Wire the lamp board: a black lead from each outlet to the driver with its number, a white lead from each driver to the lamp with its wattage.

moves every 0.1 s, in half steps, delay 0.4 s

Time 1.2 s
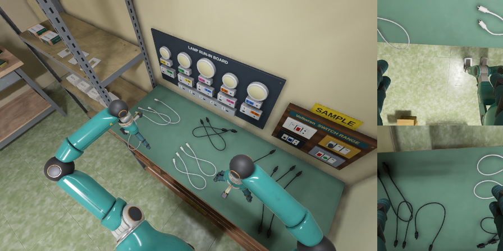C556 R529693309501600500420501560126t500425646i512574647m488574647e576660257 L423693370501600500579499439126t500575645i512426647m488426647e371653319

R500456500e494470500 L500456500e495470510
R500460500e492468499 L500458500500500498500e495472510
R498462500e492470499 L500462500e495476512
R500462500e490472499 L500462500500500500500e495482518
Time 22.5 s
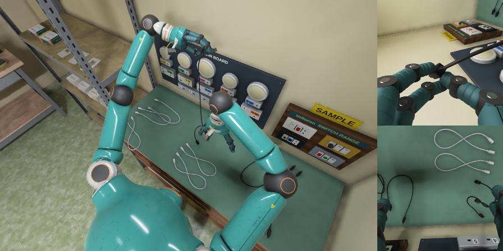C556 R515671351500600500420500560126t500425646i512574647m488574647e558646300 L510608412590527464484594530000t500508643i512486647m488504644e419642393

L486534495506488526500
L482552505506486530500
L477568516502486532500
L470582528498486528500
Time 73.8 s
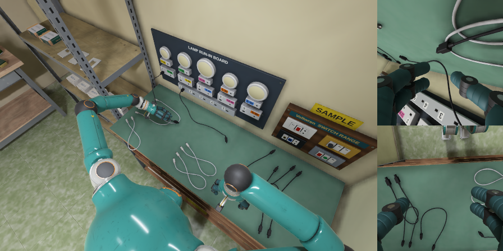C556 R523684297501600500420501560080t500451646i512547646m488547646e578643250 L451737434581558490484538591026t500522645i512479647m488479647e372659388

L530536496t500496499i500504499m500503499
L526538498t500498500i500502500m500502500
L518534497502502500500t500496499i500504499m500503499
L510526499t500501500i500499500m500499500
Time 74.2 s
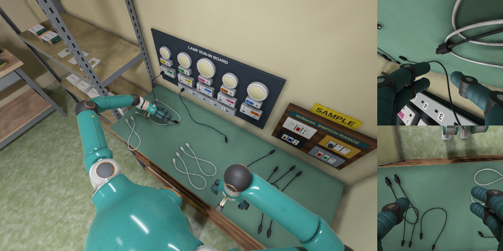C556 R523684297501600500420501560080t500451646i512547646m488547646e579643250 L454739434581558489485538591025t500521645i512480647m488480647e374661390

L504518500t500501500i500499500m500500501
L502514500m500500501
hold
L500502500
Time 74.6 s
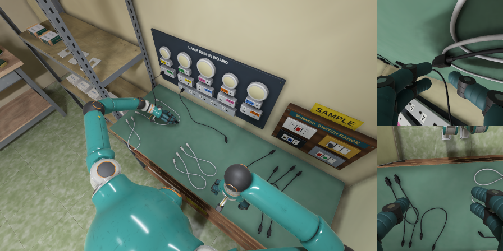C556 R523684297501600500420501560080t500451646i512547646m488547646e579643250 L458747433581558488486538591019t500519645i512483646m488482646e378666392

hold
hold
hold
Lt500498500i500502500m500502499
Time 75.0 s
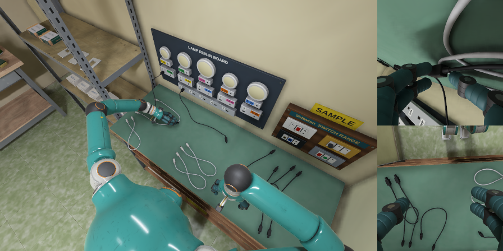C556 R523684297501600500420501560080t500451646i512547646m488547646e579643250 L459749433581558489486538591021t500520645i512482646m488482647e379667392

L498502500t500497499i500502499m500504499
Lt500498500i500503500m500504500
L500502500t500496500i500504500m500504500
Lt500497501m500504501
Lt500496500i500504500m500505500
Lt500501500i500504500m500505500
Li500499500m500506500
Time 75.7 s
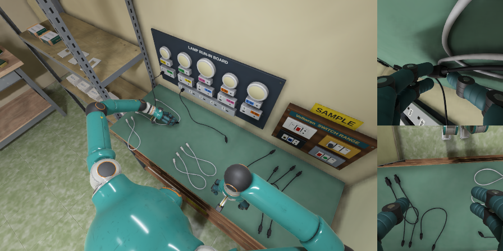C556 R523684297501600500420501560080t500451646i512547646m488547646e579643250 L459749433581558489486538591015t500517645i512484646m488486646e379667392

Lt500496499i500502499m500503499
Lt500490497i500506498m500506497
Lt500491497i500506498m500504497
Li500506498m500504497
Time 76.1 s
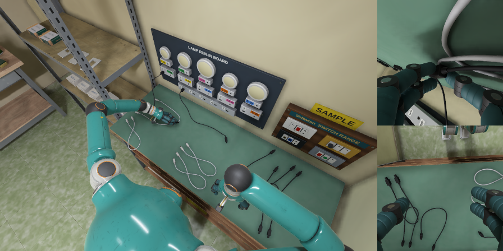C556 R523684297501600500420501560080t500451646i512547646m488547646e579643250 L459750433581558489486538591011t500516645i512487647m488490647e379667392

Lt500493497i500507497m500506497
Lt500492497i500509497m500507497
Lm500508497
Lt500491496i500510496
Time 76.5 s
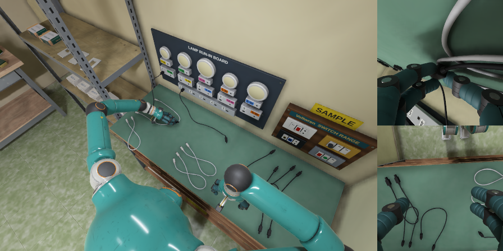C556 R523684297501600500420501560080t500451646i512547646m488547646e579643250 L459750433581558489486538591005t500512644i512488646m488492646e379667392

Lm500509496
Lt500490496i500511496
hold
Li500511495
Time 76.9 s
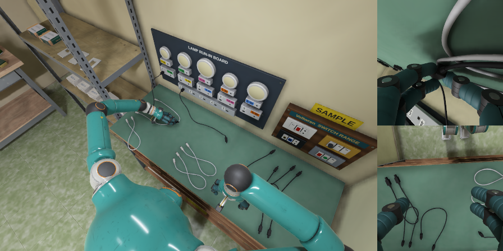C556 R523684297501600500420501560080t500451646i512547646m488547646e579643250 L459750433581558489486538591004t500511644i512488646m488493646e379667392

L500498500t500488495i500513494m500511495
L498490496t500486494i500515493m500512494
L497478492504496500500t500485493i500516493m500513494
L499470490512490503500
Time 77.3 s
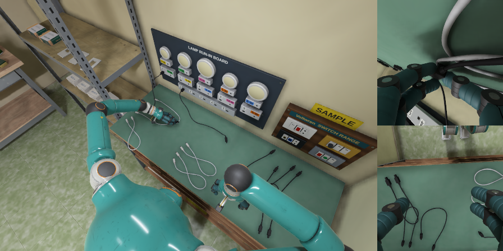C556 R523684297501600500420501560080t500451646i512547646m488547646e579643250 L459750433581558489486538591003t500511644i512488646m488493646e379667392

L503464488520484507500t500485493i500517492m500514493
L507462486525482510500t500484493
L509462487527480510500t500484492i500518492
L511464489530478508500t500484492m500514493
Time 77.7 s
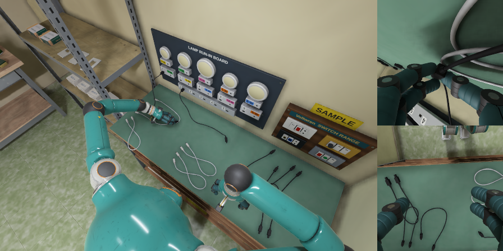C556 R523684297501600500420501560080t500451646i512547646m488547646e579643250 L458745432580559494482534592002t500510644i512488646m488493646e375663390

L515466489530478508500i500519491
L519468489529480510500
L520468493531480510500e516472501
L520472495531480510500e514492505
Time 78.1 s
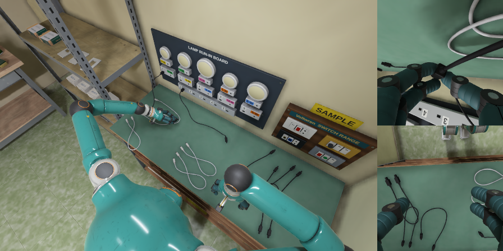C556 R523684297500600500420501560080t500451646i512547646m488547646e579643250 L460737429575563519466512593002t500510644i512488646m488494646e367654385

L519476493529480510500e515500509
L522476496531480510500
L524478496531482512500
L526476498531482512500
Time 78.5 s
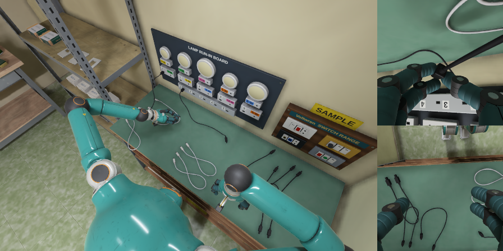C556 R523684297501600500420501560080t500451646i512547646m488547646e578643250 L464730428566561544452488587002t500510644i512488646m488494646e369648385

L524480500531482512500
L526482500531482512500
L528484500531482512500
L530486502531482514500
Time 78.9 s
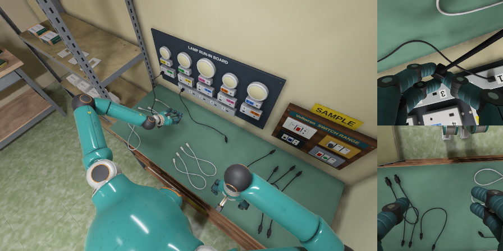C556 R523684297501600500420501560080t500451646i512547646m488547646e579643250 L469725427553553566443465574002t500510644i512488646m488494646e378648389

L530488504531480516500
L532490506529480516500e601514511
L532492506529482516500e602516503
L532494508529482518500
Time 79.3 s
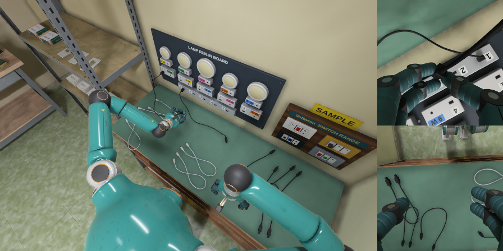C556 R523684297501600500420501560080t500451646i512547646m488547646e579643250 L474722428539540583439443556002t500510644i512488646m488494646e396650395

L531498510527480520500
L533498512525480520500
L533500514525480520500
L531504518525478520500
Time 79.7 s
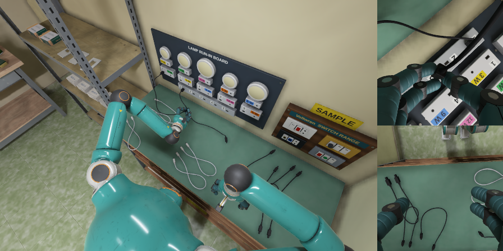C556 R523684297501600500420501560080t500451646i512547646m488547646e578642250 L481719429522524595442426532002t500510644i512488646m488494646e418654396

L527506520523478518500t500485493i500520490
L523504520519482515500
L515504519515486511500
L507502513
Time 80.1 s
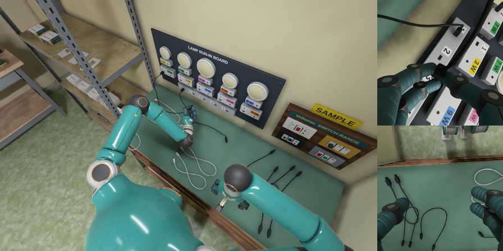C556 R523684297501600500420501560080t500451646i512547646m488547646e578643250 L488719433504507600451413508002t500510644i512488646m488494646e436661392

L502500504502498502500
L500500500
hold
L498500506
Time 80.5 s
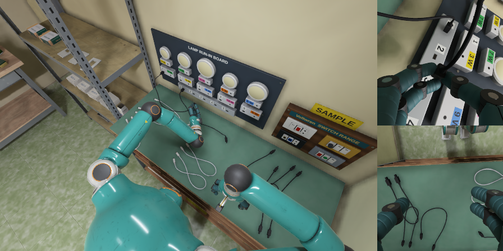C556 R523684297501600500420501560080t500451646i512547646m488547646e578643250 L491720436493496600458409493002t500510644i512488646m488494646e444668389

L488500525496502498500
L481500545494504496500
L480500555492504495500e471482512
L484500555494504498500
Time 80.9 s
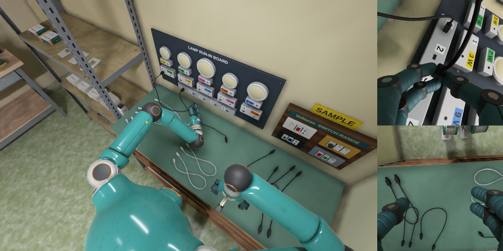C556 R523684297500600500420501560080t500451646i512547646m488547646e578643250 L491720437493496600459409493002t500510644i512488646m488494646e444668389

L493498546496504498500
L502500534496502498500
L506498524
L507500517498502500500
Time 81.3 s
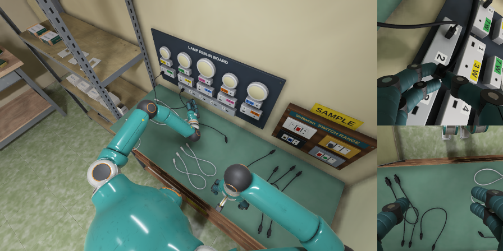C556 R523684297501600500420501560080t500451646i512547646m488547646e578642250 L487720448496500600456410498002t500510644i512488646m488494646e438665392

hold
L500500502
hold
hold
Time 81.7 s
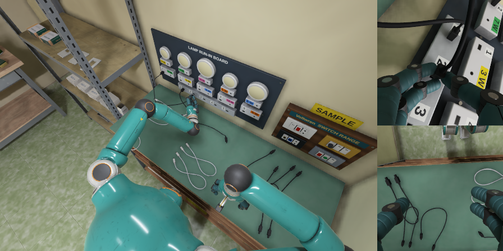C556 R523684297500600500420501560080t500451646i512547646m488547646e578643250 L488720454497502600455411501002t500510644i512488646m488494646e437665392

L502500502i500521489
hold
L504500504500498500500
L506500506
L507500509
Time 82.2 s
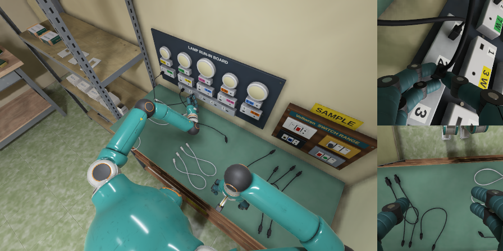C556 R523684297501600500420501560080t500451646i512547646m488547646e578643250 L488720454497502600455411501002t500510644i512488646m488494646e437665392

L505500508
L505500508
L507500509
hold
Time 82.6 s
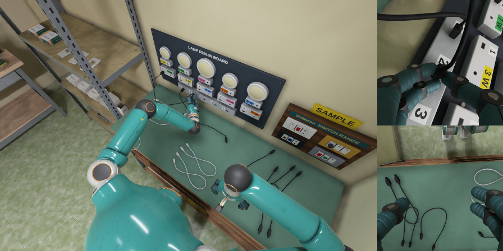C556 R523684297501600500420501560080t500451646i512547646m488547646e578643250 L489720456496502600455411501001t500510644i512488646m488494646e438666392

hold
hold
L506498506
L507498509
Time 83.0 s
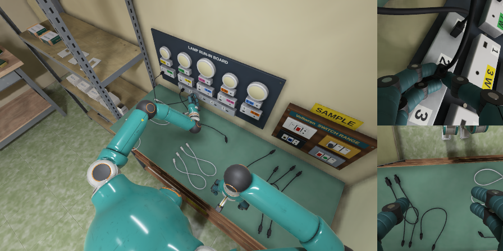C556 R523684297501600500420501560080t500451646i512547646m488547646e578643250 L490720457496503600455411500001t500510644i512489646m488496645e438666392

L509498511
L511498513502502500500m500511494
L513496515
L515496517t500481491i500515494m500511494
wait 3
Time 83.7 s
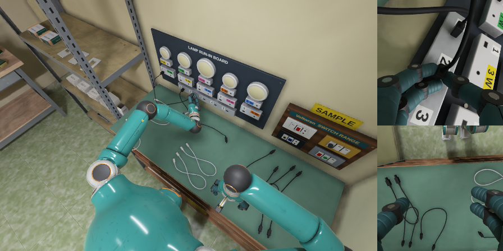C556 R523684297501600500420501560080t500451646i512547646m488547646e578643250 L490720457496502600456410500001t500511644i512489645m488496644e439667391

L515492515
L517492517
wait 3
L517490517
hold
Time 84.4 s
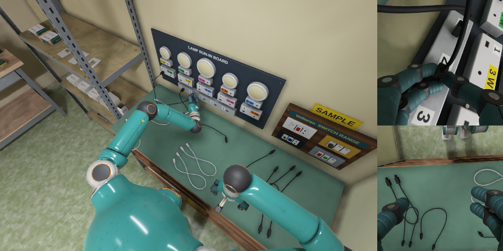C556 R522684296501600500420501560080t500451646i512547646m488547646e578643250 L490721457496502600456410500000t500510644i512489645m488499643e439668391

hold
L521490521
L520488523
hold
hold
L522488524
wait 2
